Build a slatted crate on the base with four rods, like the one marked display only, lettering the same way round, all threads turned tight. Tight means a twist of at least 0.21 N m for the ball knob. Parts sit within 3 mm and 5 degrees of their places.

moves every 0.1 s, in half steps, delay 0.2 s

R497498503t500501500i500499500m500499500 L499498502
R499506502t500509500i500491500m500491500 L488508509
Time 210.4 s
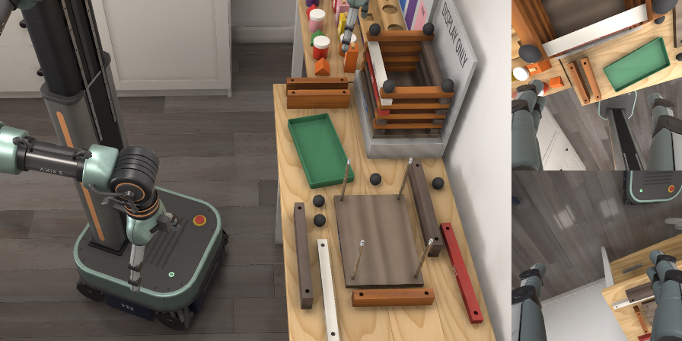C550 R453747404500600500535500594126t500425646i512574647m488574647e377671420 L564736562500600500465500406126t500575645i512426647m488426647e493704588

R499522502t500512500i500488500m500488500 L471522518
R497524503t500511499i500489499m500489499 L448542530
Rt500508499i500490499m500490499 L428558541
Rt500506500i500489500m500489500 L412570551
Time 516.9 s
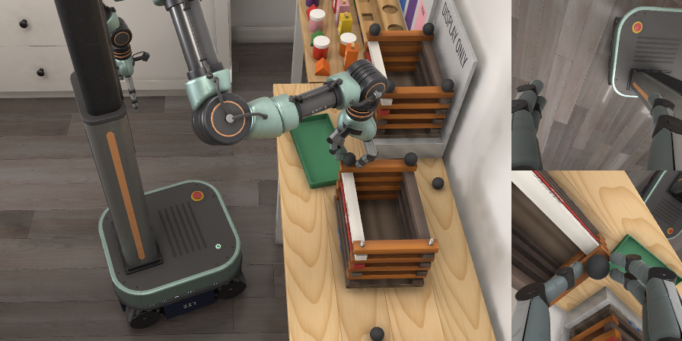C550 R558767482500600500414500552032t500475645i512524647m488524647e485703450 L399844622500600500536500407126t500575645i512426647m488426647e374711607

R499498502500386500500
R499498502500428500500
hold
hold
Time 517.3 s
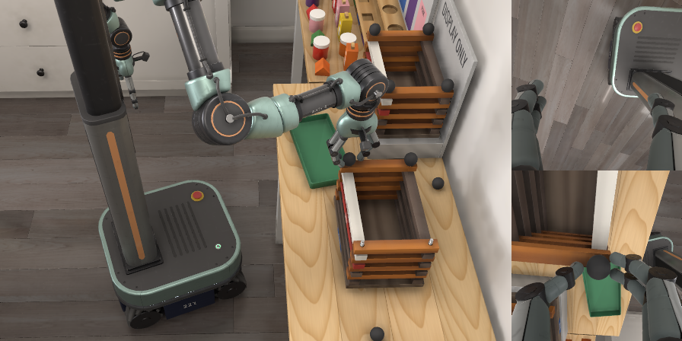C550 R558767482500600500403500475032t500475645i512524647m488524647e485704450 L399844622500600500536500407126t500575645i512426647m488426647e374711607

R499500502500500500500
hold
hold
Rt500504500i500495500m500495500
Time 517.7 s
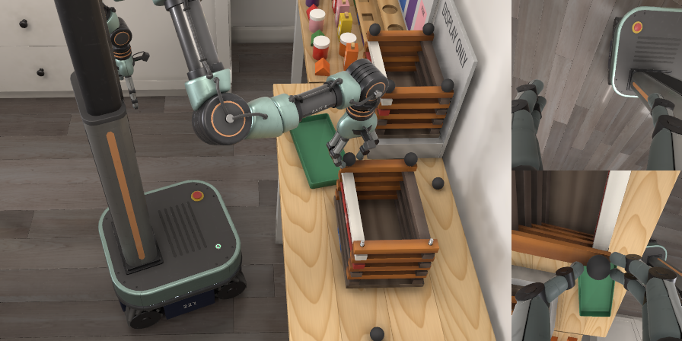C550 R558767482500600500405500470032t500475645i512524647m488524647e485704450 L399844622500600500536500407126t500575645i512426647m488426647e374711607

Rt500510500
Rt500505500i500495500m500495500
Rt500505500i500494500m500494500
Rt500505498i500495498m500496498
Rt500517493i500487495m500488495
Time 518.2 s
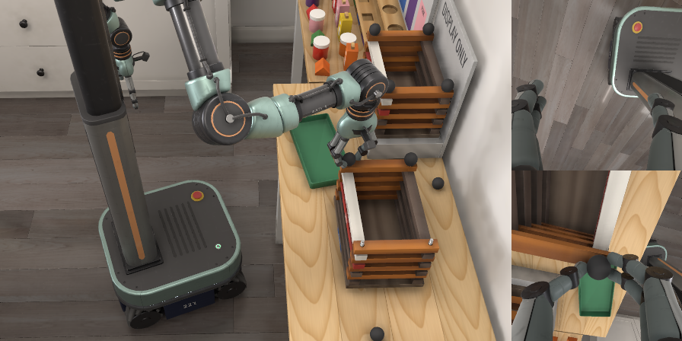C550 R558767482500600500405500470023t500480646i512520647m488520647e485704451 L399844622500600500536500407126t500575645i512426647m488426647e374711607

Rt500527486i500479491m500480491
Rt500530484i500477490m500478490
R497496501500508500500i500477490m500478491
R498496499501548498500
R497496496501590498500t500526487i500478491m500481492
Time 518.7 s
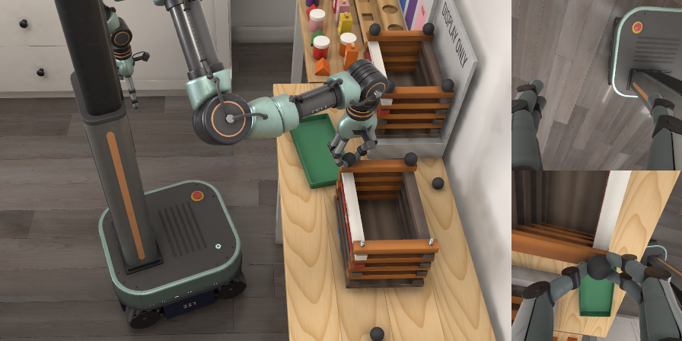C550 R558768482500600500405500470019t500482645i512519646m488518646e485704451 L400844622500600500536500407126t500575645i512426647m488426647e374711607

R496496498500614500500t500521491i500483494m500485495
R496496498500618500500t500522490i500482493m500484494
R498496499500622500500t500525488i500480492m500482493
R496496500500622500500t500524488m500483493
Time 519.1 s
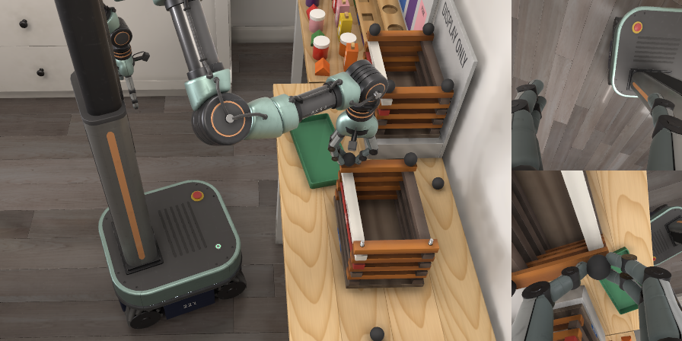C550 R558768482500600500405500531019t500482645i512519646m488518646e485703450 L400844622500600500536500407126t500575645i512426647m488426647e374711607

R496496500500620500500t500521491i500483494m500485495
R495496502500618500500
R496496503500622500500t500524489i500481493m500483494
R496496503500622500500t500523490i500482493m500484494
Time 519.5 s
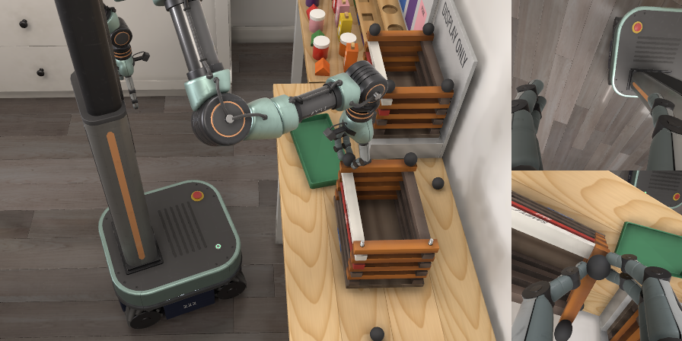C550 R558768481500600500470500596019t500482645i512519646m488517646e485703449 L400844622500600500536500407126t500575645i512426647m488426647e374711607

R495496504500618500500t500525488i500480492m500482493
R495496504500620500500t500528486i500478491m500480492
R497496505500618500500t500529485i500477490m500479491
R497496505500620500500
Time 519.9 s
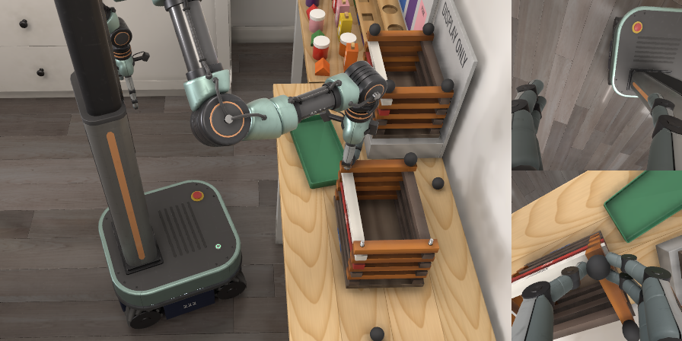C550 R557768481500600500543500590019t500482645i512519646m488517646e485703449 L400844622500600500536500407126t500575645i512426647m488426647e374711607

R499496506500622500500
R499496506500620500500
R499496506500618500500
R500496504500620500500
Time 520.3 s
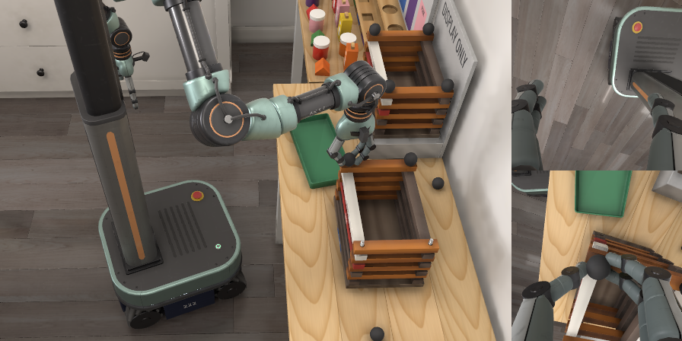C550 R557768482500600500599500517019t500482645i512519646m488517646e485703449 L399844622500600500536500407126t500575645i512426647m488426647e374711607

R502496505500618500500
R502496505500618500500
R503496504500620500500t500527486i500479491m500481492
R501496503500620500500t500521491i500483494m500486495
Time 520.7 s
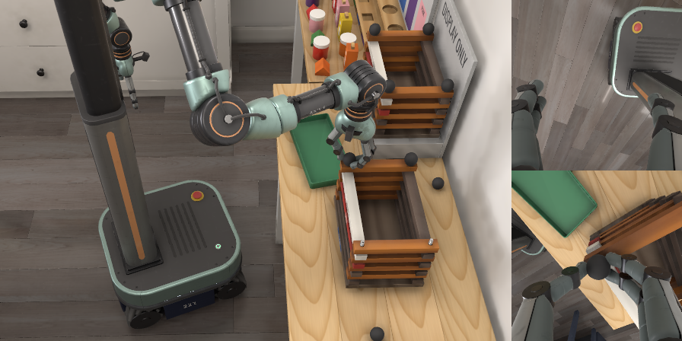C550 R557768482500600500584500446019t500482645i512519646m488517646e485703450 L399844622500600500536500407126t500575645i512426647m488426647e374711607

R502496501500618500500t500524489i500481493m500484494
R500496500500622500500t500527486i500479491m500482492
R500496500498620499500t500524488i500481492m500484493
R501496498498622499500t500527486i500479491m500482492
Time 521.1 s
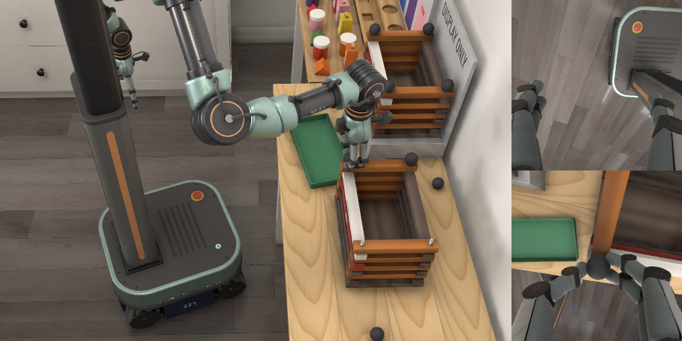C550 R557768483500600500516500401019t500482645i512519646m488517646e485704450 L399844622500600500536500407126t500575645i512426647m488426647e374711607

R501496498500620500500t500529484i500477490m500480491
R499496497500612500500
R499496497500574500500t500529485
R499496497500530500500
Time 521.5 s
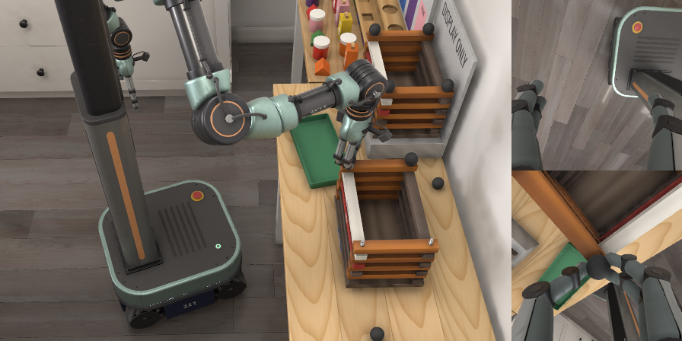C550 R557768483500600500437500423019t500482645i512519646m488517646e485704450 L400844622500600500536500407126t500575645i512426647m488426647e374711607

R498496499500506500500
hold
hold
Rt500522490i500482493m500484494
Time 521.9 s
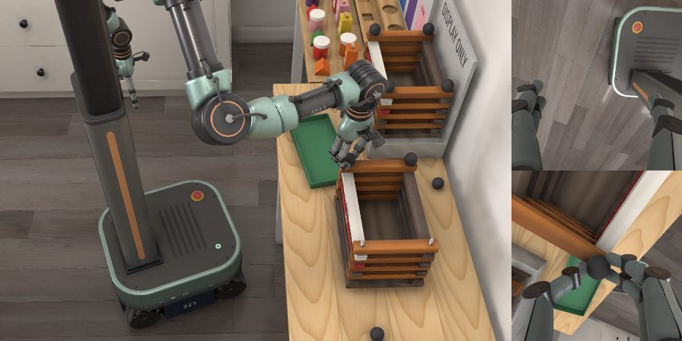C550 R557768483500600500420500439019t500482645i512519646m488517646e485704450 L400844622500600500536500407126t500575645i512426647m488426647e374711607

Rt500508497i500494498m500494498
Rt500499500i500501500m500501500
Rt500498500i500502500m500502500
Rt500498500i500503500m500503500
R500498500t500497500i500504500m500504500
Rt500496500i500503500m500504500
hold
Rm500502500
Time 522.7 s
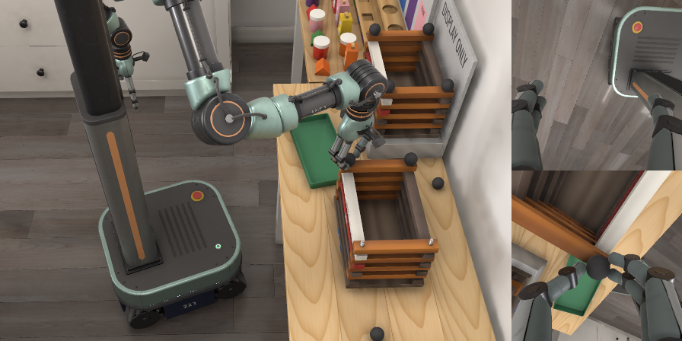C550 R558768482500600500421500439028t500477645i512523647m488522646e485704450 L399844622500600500536500407126t500575645i512426647m488426647e374711607

hold
R497498501500492500500
R497498501500452500500
R499498502500410500500
R499498502500388500500
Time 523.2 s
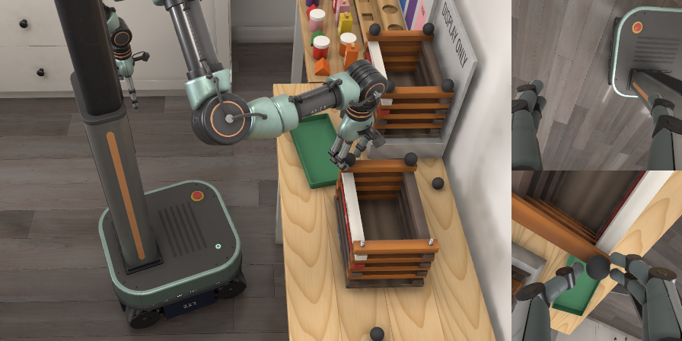C550 R557768482500600500424500435032t500475645i512524647m488524647e485704450 L400844622500600500536500407126t500575645i512426647m488426647e374711607

R497498501500380500500
R497498501500382500500
R497498501501378498500
R497498501501382498500
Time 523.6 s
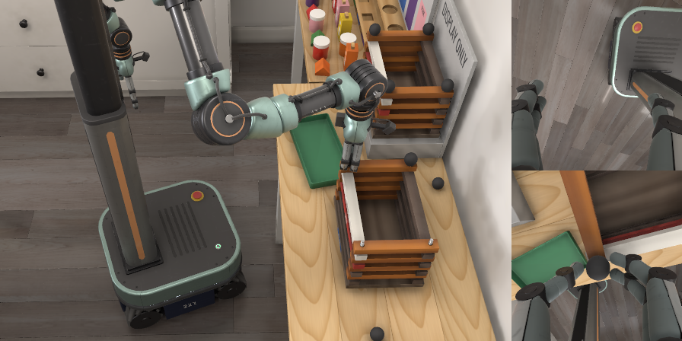C550 R557768482500600500504500400032t500475645i512524647m488524647e485704450 L400844622500600500536500407126t500575645i512426647m488426647e374711607

R497498501500378500500
R497498501500380500500
R498498499500382500500
R498500499500380500500
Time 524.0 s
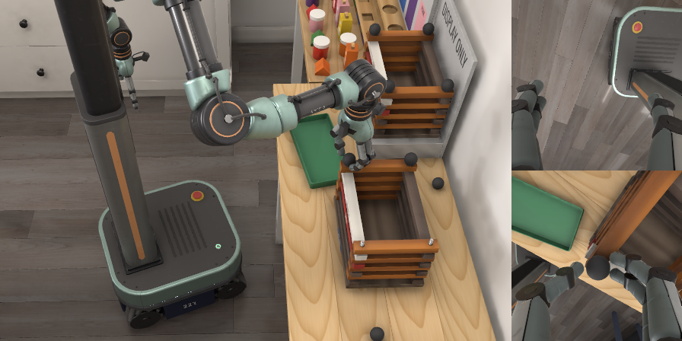C550 R557767482500600500577500436032t500475645i512524647m488524647e485703450 L399844622500600500536500407126t500575645i512426647m488426647e374711607

R498498499500382500500
R498498499500380500500
R500498500500380500500
R500498500500380500500
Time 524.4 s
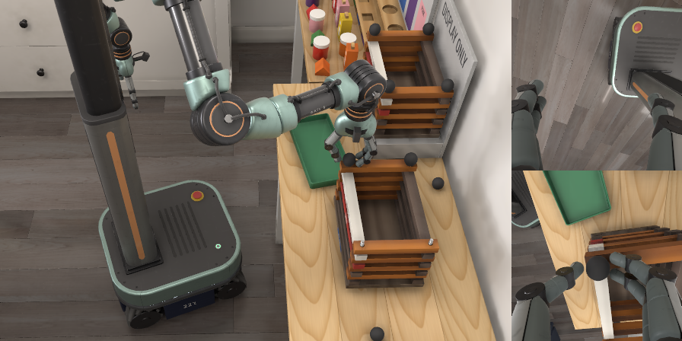C550 R557768482500600500600500505032t500475645i512524647m488524647e485703449 L399844622500600500536500407126t500575645i512426647m488426647e374711607

R500498500500380500500
R500498500500380500500
R500498500500382500500
R500498500501382498500
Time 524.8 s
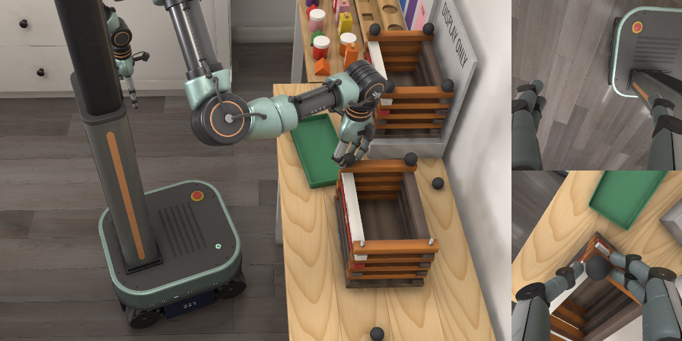C550 R557768482500600500553500585032t500475645i512524647m488524647e485703449 L399844622500600500536500407126t500575645i512426647m488426647e374711607

R500498500501378498500
R500500500500378500500
R502498501498380499500
R501498503498382499500
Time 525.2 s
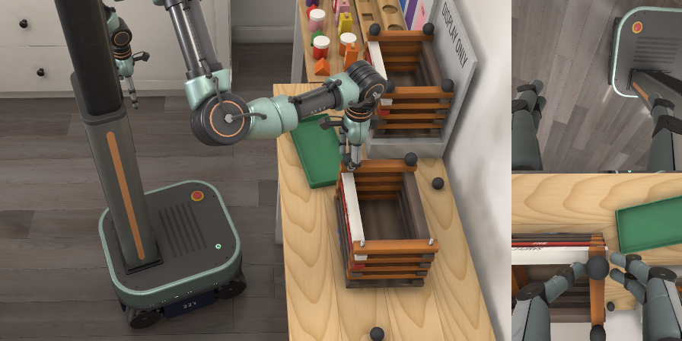C550 R557767482500600500482500598032t500475645i512524647m488524647e485703449 L399844622500600500536500407126t500575645i512426647m488426647e374711607

R500498504500380500500
R498498504500382500500
R499498502500382500500
R499498502500382500500
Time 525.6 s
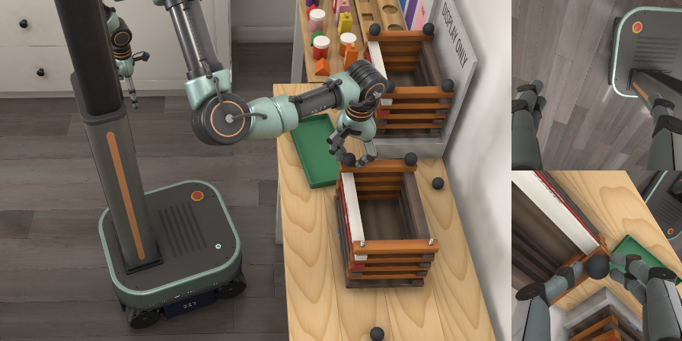C550 R558768482500600500414500552032t500475645i512524647m488524647e485703450 L399844622500600500536500407126t500575645i512426647m488426647e374711607

R499500502500388500500
R499500502500428500500
hold
hold
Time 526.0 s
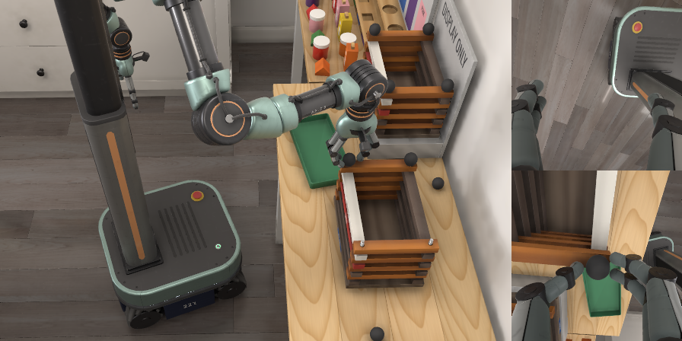C550 R558768482500600500403500475032t500475645i512524647m488524647e485704450 L399844622500600500536500407126t500575645i512426647m488426647e374711607

hold
Rt500505500i500495500m500495500
hold
Rt500505500i500495500m500495500
Rt500505500i500495500m500495500
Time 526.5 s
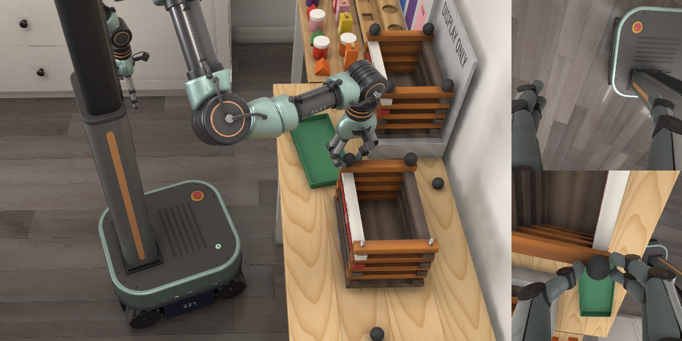C550 R558768482500600500404500471028t500477645i512522647m488522647e485704450 L399844622500600500536500407126t500575645i512426647m488426647e374711607

Rt500501500i500495500m500499500
Rt500506498i500495498m500495498
Rt500517493i500487495m500487495
Rt500528486i500480491m500479491
R499498502500524500500t500529484i500478490m500478490
R500496500500570500500t500529485i500477490m500477491
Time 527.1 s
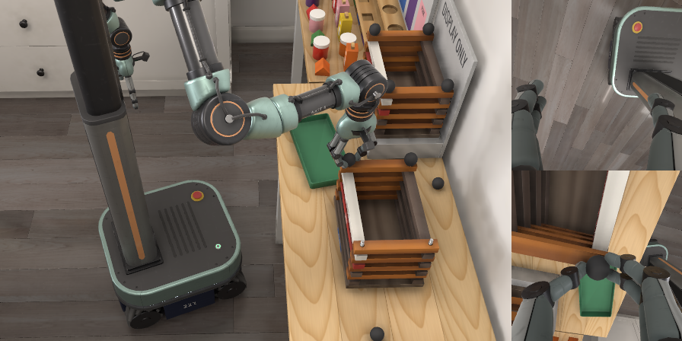C550 R558768482500600500404500471019t500482645i512517646m488518646e485704450 L400844622500600500536500407126t500575645i512426647m488426647e374711607

R498496499500604500500
R497496501500616500500
R497496501500618500500
R497496501500618500500
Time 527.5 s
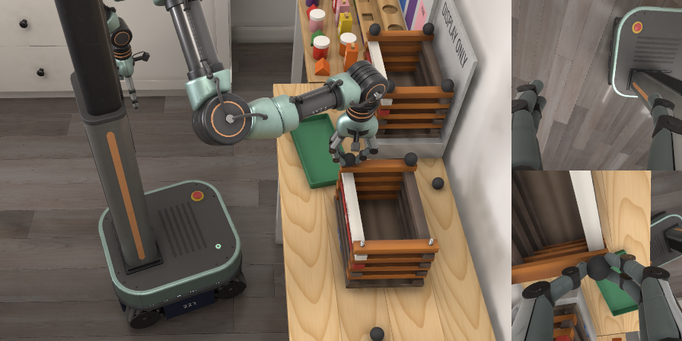C550 R558768482500600500403500523018t500483645i512517646m488518646e485704450 L400844622500600500536500407126t500575645i512426647m488426647e374711607

R497496501498618499500
R497496501498622499500
R496496503500620500500
R496496503500620500500
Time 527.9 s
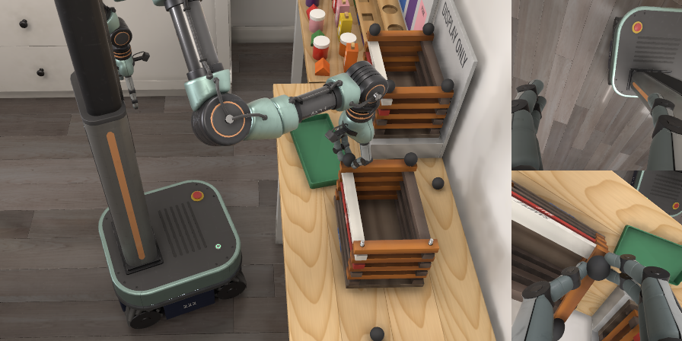C550 R557768481500600500461500592018t500482645i512517646m488517646e485703450 L400844622500600500536500407126t500575645i512426647m488426647e374711607

R496496503500618500500
R498496504498618499500
R498496504500618500500
R498496504500622500500
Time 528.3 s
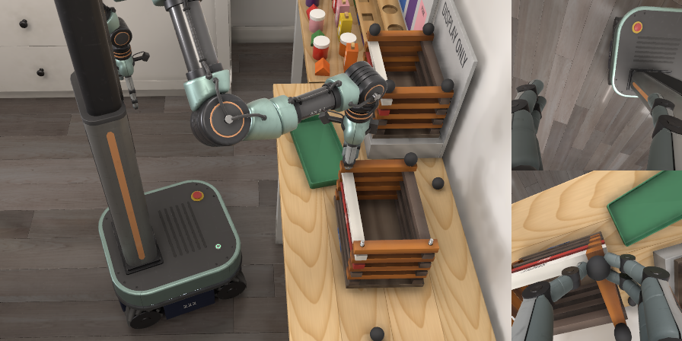C550 R557768481500600500533500594018t500482645i512517646m488517646e485703449 L400844622500600500536500407126t500575645i512426647m488426647e374711607

R498496504500622500500
R498496504500618500500
R498496504500620500500
R501496503500620500500
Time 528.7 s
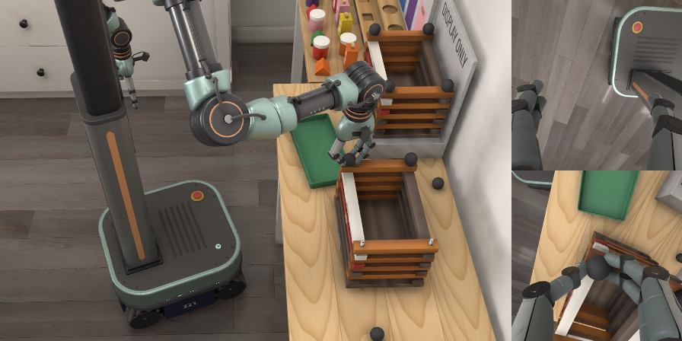C550 R557768482500600500593500537018t500482645i512517646m488517646e484703449 L399844622500600500536500407126t500575645i512426647m488426647e374711607

R501496503499618502500
R501496503500620500500
R499496502500618500500
R499496502500620500500
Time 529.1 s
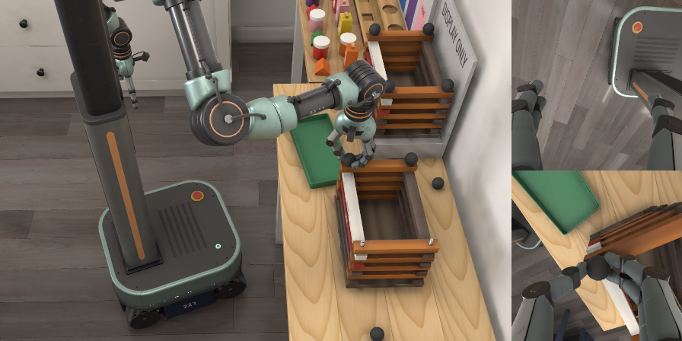C550 R557768482500600500589500455018t500482645i512517646m488517646e485704450 L399844622500600500536500407126t500575645i512426647m488426647e374711607

R500496500500620500500
R500496500500622500500
R500496500500620500500
R500496500500618500500
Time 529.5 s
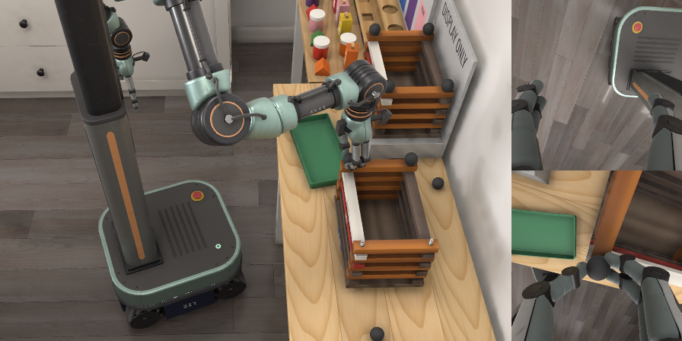C550 R557768483500600500514500401018t500482645i512517646m488517646e485704450 L400844622500600500536500407126t500575645i512426647m488426647e374711607

R500496500500620500500
R498496499500622500500
R498496499500594500500
R498496499500550500500
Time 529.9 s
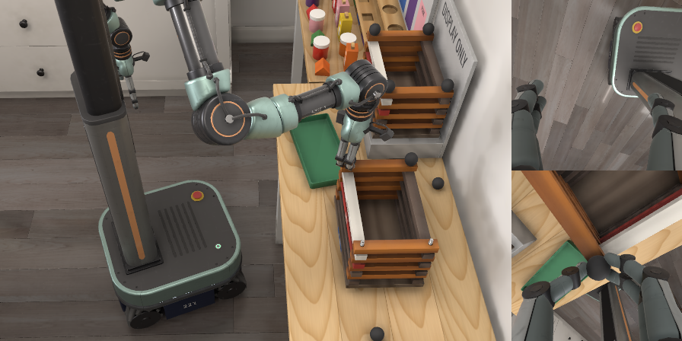C550 R558768482500600500445500417018t500482645i512517646m488517646e485704451 L400844622500600500536500407126t500575645i512426647m488426647e374711607

hold
R497496501501502498500
hold
hold
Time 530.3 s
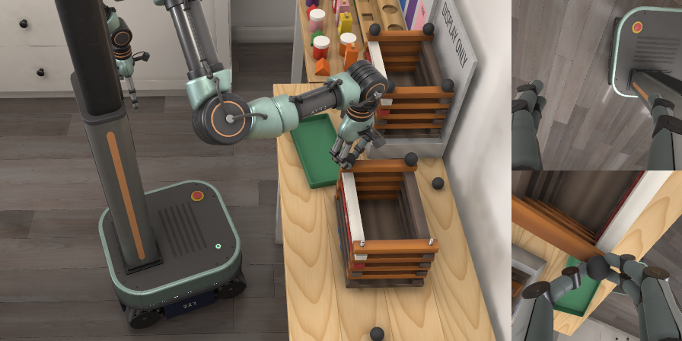C550 R558768482500600500421500439018t500482645i512517646m488517646e485704451 L400844622500600500536500407126t500575645i512426647m488426647e374711607

hold
Rt500515494i500488496m500488496
Rt500501500i500499500m500499500
Rt500499500i500501500m500501500
Rt500498500i500503500m500502500
Rt500497499i500504499m500503499
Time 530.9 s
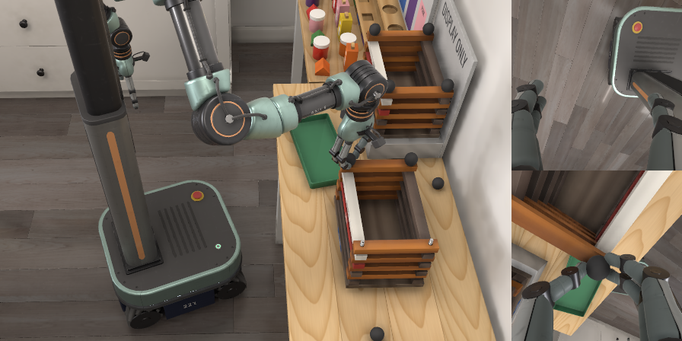C550 R558768482500600500421500439021t500480645i512518647m488518647e485704450 L400844622500600500536500407126t500575645i512426647m488426647e374711607

Rt500496500i500505500m500505500
Rt500496500m500505500
hold
R498498499500474500500
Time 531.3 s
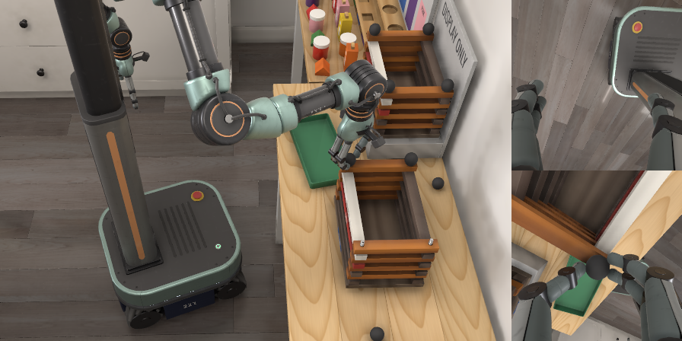C550 R558768482500600500421500439027t500477645i512522646m488521646e485704450 L399844622500600500536500407126t500575645i512426647m488426647e374711607

R497498501500430500500i500501500
R499498502500396500500
R498500504500382500500
R497500501500380500500
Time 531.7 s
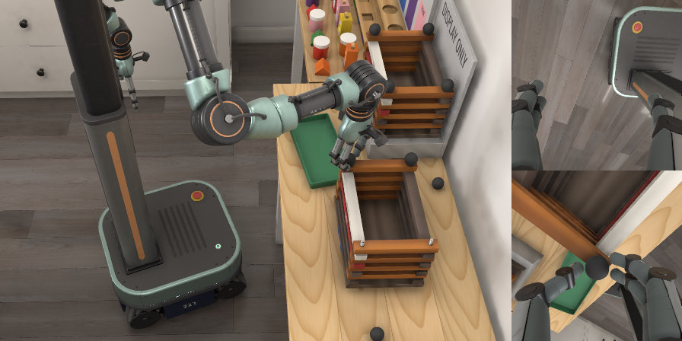C550 R557768482500600500435500424033t500475645i512524646m488525646e485703450 L399844622500600500536500407126t500575645i512426647m488426647e374711607

R497498501500378500500
R497498501498382499500
R497498501500380500500
R497498501500382500500
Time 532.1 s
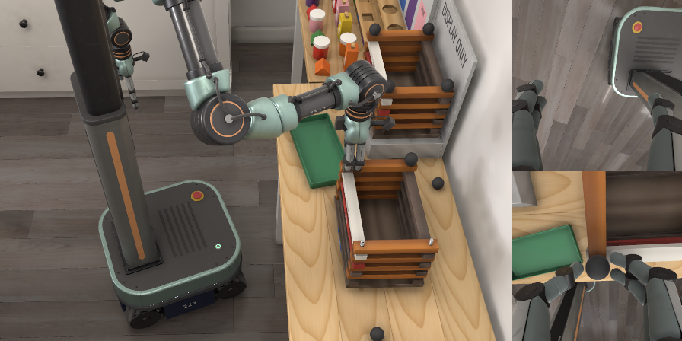C550 R557768482500600500513500401033t500475645i512524647m488525646e485704450 L400844622500600500536500407126t500575645i512426647m488426647e374711607

R498498499500382500500
R498498499500382500500
R498498499500378500500
R500498500500380500500
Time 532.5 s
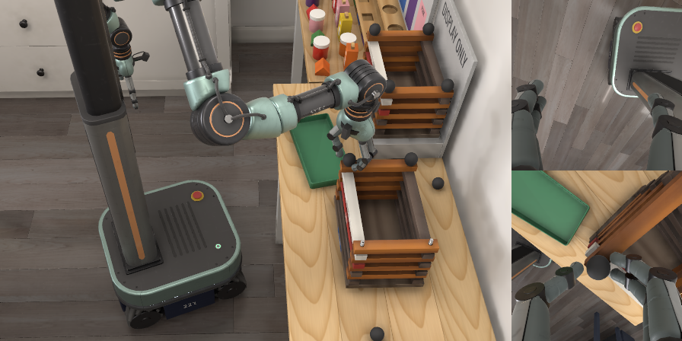C550 R557768482500600500583500444033t500475645i512524647m488525646e485704450 L399844622500600500536500407126t500575645i512426647m488426647e374711607

R500498500500380500500
R500498500500382500500
R498498499500382500500
R498498499500380500500
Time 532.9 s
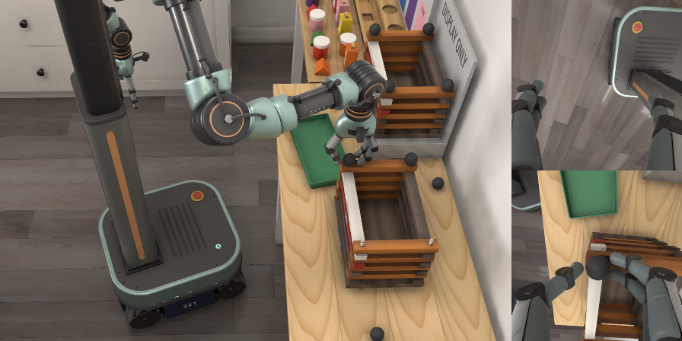C550 R557768482500600500597500526033t500475645i512524647m488525646e485703450 L399844622500600500536500407126t500575645i512426647m488426647e374711607

R500498500500380500500
R502498501500382500500
R502498501500380500500
R500498500500380500500
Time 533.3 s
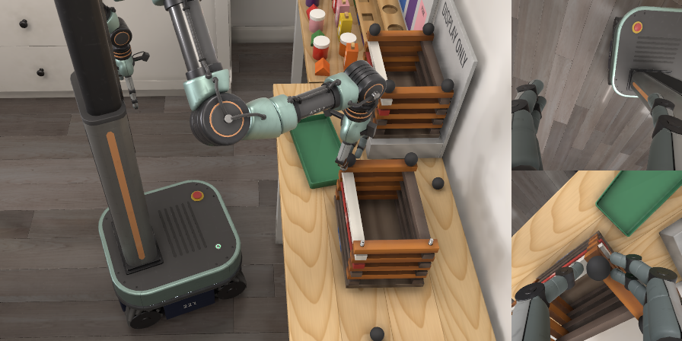C550 R557768482500600500545500589033t500475645i512524647m488525646e485703449 L399844622500600500536500407126t500575645i512426647m488426647e374711607

R500500500500380500500
R499500502500382500500
R501498503500380500500
R501498503500380500500
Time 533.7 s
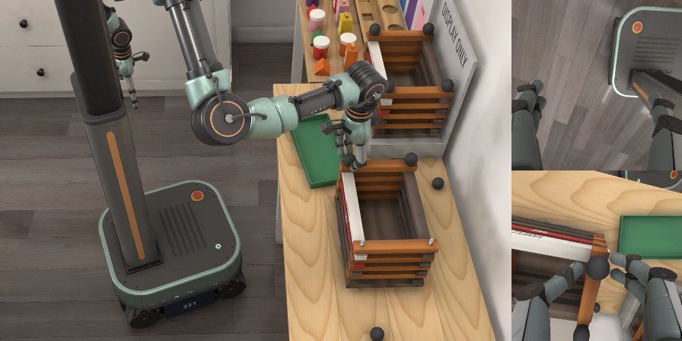C550 R557768482500600500463500593033t500475645i512524647m488525646e485703450 L399844622500600500536500407126t500575645i512426647m488426647e374711607

R499498502500380500500
R498498504500382500500
R498498504500382500500
R499498502501408498500
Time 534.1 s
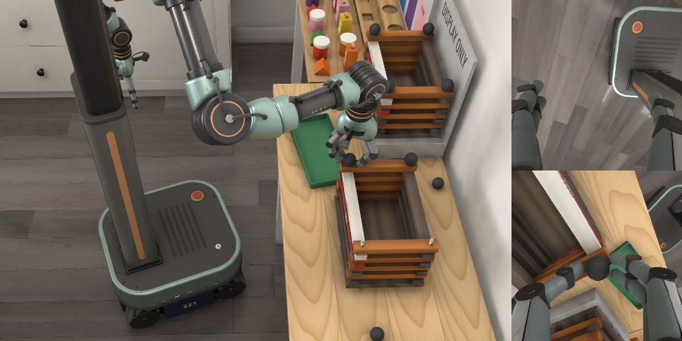C550 R558768482500600500406500533033t500475645i512524647m488525646e485704450 L399844622500600500536500407126t500575645i512426647m488426647e374711607

R499498502501450498500
hold
hold
hold
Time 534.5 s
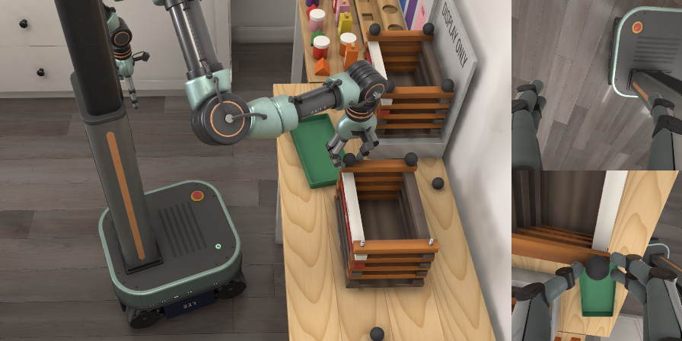C550 R558768482500600500404500471033t500475645i512524647m488525646e485704450 L399844622500600500536500407126t500575645i512426647m488426647e374711607

Rt500508500i500492500m500492500
Rt500503500i500498500m500498500
Rt500512496i500490497m500490497
Rt500499500i500495500m500495500
Ri500501501m500497501
